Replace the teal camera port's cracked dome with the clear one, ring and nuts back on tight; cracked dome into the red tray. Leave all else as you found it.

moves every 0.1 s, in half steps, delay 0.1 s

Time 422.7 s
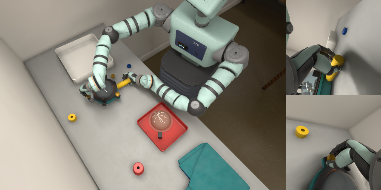C561 R425724373500600499409501541019t513524604i518554606m504555605e460672437 L478740407446584499556535425025t514480604i520442605m502442605e567695343

hold
R504496502502498499500t500510497i499492497m500496498
R504496502502488499500t500503499i500497499m500499499
R504498502500450500500t500499500i500501500m500501500
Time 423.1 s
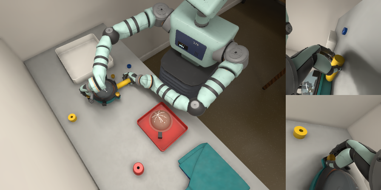C561 R425724373500600500409500542019t513523604i518554605m504555605e460672437 L478740407446584499556535425025t514480604i520442605m502442605e567695343

R505498504499410498500t500499500i500501500m500501500e467502576
R505496504499394498500t499498500i500502500m500502500
R504496502500390500500t499498500i500502500m500503500
R504496499500390500500t499495500i500505500m500505500
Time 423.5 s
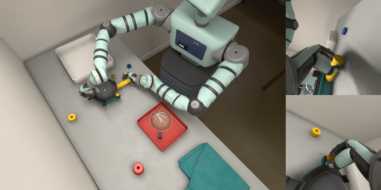C561 R425724373501600500401500488023t514521604i518557606m504557605e455672451 L477740408446584499556535425025t514480604i520442605m502442605e567694343

R504496499500390500500t499496500i500505499
R504496502497390499500
R501496502497390499500i500501500
R498494501497390499500
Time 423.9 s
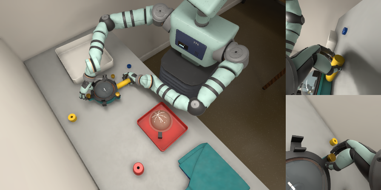C561 R426725373501600501442501419032t513517604i518562605m504561605e452674465 L477740407446584499556535425025t514480604i520442605m502442605e567694343

R498494501497390499500
R502496499497390499500
R503498501499398498500
R504496499499436498500
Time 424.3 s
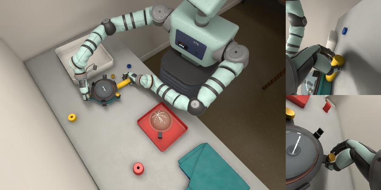C561 R425724374500600500521500402032t513517604i518562606m504562605e454679459 L477740407446584499556535425025t514480604i520442605m502442605e567694343

hold
hold
R504496502501500502500
hold
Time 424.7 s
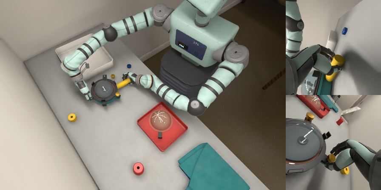C561 R425724374501600500547499412032t513517604i518562606m504562605e456680450 L477740407446584499556535425025t514480604i520442605m502442605e567694343

hold
Rt500502501i500496500m500497500
Rt500504501i500494500m500495500 Lt509449462i495538477
R504496499i500494500m500495500
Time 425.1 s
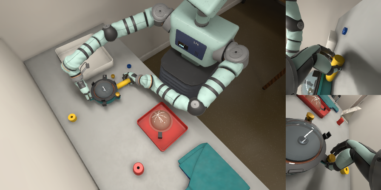C561 R425724373500600500548500412032t513517604i518561606m504561605e456680450 L477740407446584499556535425025t514480604i520442605m502442605e567694343

Rt500505500i500494500m500495500
Rt500506500i500494500m500495500
Ri500498500m500499500
Rt500504499i499496499m500498499
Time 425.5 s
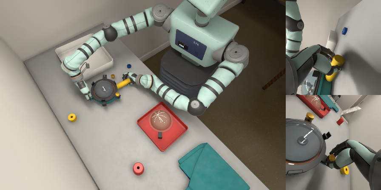C561 R425724373500600500548500412021t513522605i518555606m503556606e456679450 L477740407446584499556535425025t514480604i520442605m501442605e567695343

Rt501513496i499490497m500495498
Rt502522492i499484494m500492497
Rt502524491i499483494m500491497
Rt502524491i499482493m501490496
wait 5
R503496501500506500500
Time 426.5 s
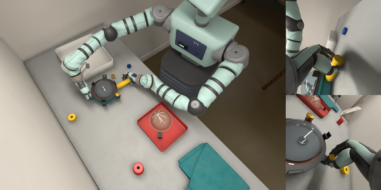C561 R425724373500600500547500412018t513524605i518554606m504555605e456680450 L477740407446584499556535425025t514480604i520442605m501442605e567695343

R503496501500536500500
R503496501500568500500
R503496501500582500500
R502496499498578501500e487472545 Li497539476m503522490
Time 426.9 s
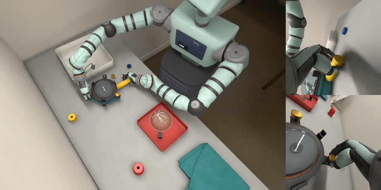C561 R426724373500600501515501401018t511524604i518553605m504556605e454680458 L477740407446584499556535425025t514480604i520442605m501442605e567695343

R502496499498550501500
Rt506524490i499485494
Rt508525491i499486495
R501496502
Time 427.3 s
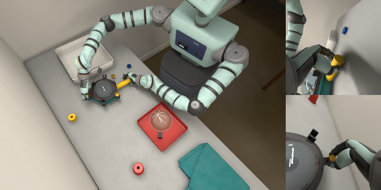C561 R426724373500600500485500401017t509524604i519551605m504556605e452675465 L477739407446584499556535425025t514480604i519442605m506442605e567695343

R501496502500504500500t509526490i498486494m499489496
R501496502500516500500t509527489i498485494
R500496500500530500500m500488496
R500496500500538500500
R502496499500538500500
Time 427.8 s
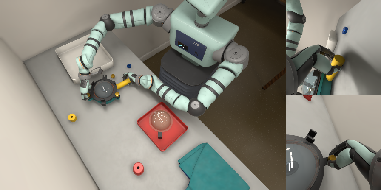C561 R426724373500600500477500403017t511524604i518551605m503556605e452674466 L477740407446584499556535425025t514480604i519442605m506442605e567695343

R502496499500526500500t508527489
hold
Rt502524490i499487495m500487495
Rt497514494i499489496m500491497 Li497538478
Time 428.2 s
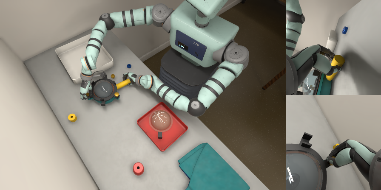C561 R425724372500600500456500410000t519537600i517544603m504552605e452673466 L477740407446584499556535425025t513480604i519443605m506442605e567695343

Rt496512495
Rt496503499i500495498m500498499
Rt495487503i501508500m500508500
Rt495476504i501518501m500514501
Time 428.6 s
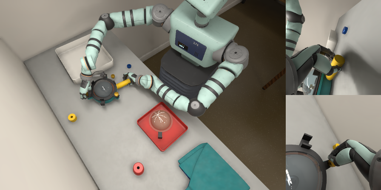C561 R425724372500600500456500410000t518540600i516546604m503550605e452673466 L477740407446584499556535425025t513480604i520443605m507442605e568695343

Rt495475504i500517501m500514501
R502498503t496477502
Rt497486500i500505500
Rt499496500m500501500
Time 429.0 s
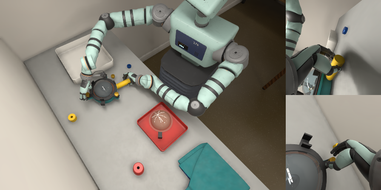C561 R425724373500600500456500410031t514519604i517562605m503563605e452673466 L477740407446584499556535425025t513480604i520443605m507442605e567695343

Rt500502500
hold
hold
Lt511448461
hold
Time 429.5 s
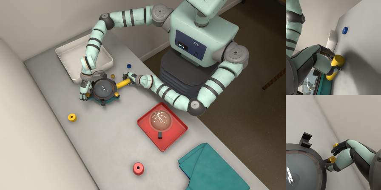C561 R425724373500600500456500410039t513513604i517565605m503565605e452673466 L477739407446584499557535425025t514480604i520443605m507442605e567695343

hold
R503480501500490500500
R503466501500474500500
R503472501501448502500
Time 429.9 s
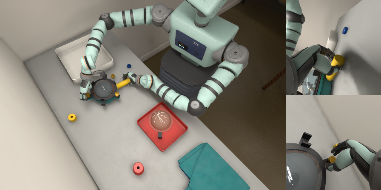C561 R425723373501600500459500409039t513514604i517565605m503565605e452672466 L477739407446584499556535425025t515480604i520443605m507442605e567695343

R501484502501426502500
R501492502500418500500
R501494502500420500500
R503496501498436501500
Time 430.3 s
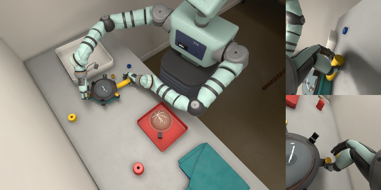C561 R425719373500600501507501400039t513514604i517565605m503565605e452675462 L477739407446584499556535425025t515480604i520442605m507442605e567695343

R503496501498454501500
R503496501500472500500
R503496501503484501500
R503496501503492501500
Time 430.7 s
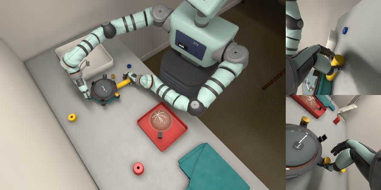C561 R425719373500600499543499410039t513514604i517565605m503565605e454677453 L477739407446584499556535425025t515480604i520442605m507442605e567695343

R503496501501496502500
hold
R506496501500498500500
hold
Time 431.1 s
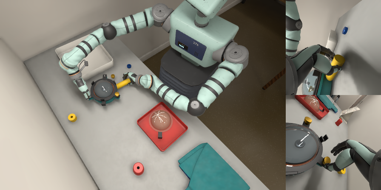C561 R425719373500600500547500412039t513514604i517565605m503565605e455676451 L477739407446584499556535425025t515480604i520442605m507442605e567695343

hold
hold
R502508503
R499520506500502500500
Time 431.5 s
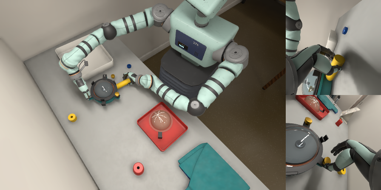C561 R425719373500600500548500412039t513514604i517565605m503565605e455676451 L477739407446584499556535425025t515480604i520442605m507442605e567695343

R501518504
R502512503
R502506503
hold
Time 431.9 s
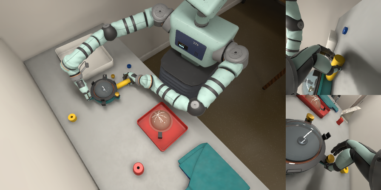C561 R424723374500600500547500412039t513514604i517565605m503565605e455679451 L477739407446584499556535425025t515480604i520442605m507442605e567695343

R504498502
hold
R503496501
hold
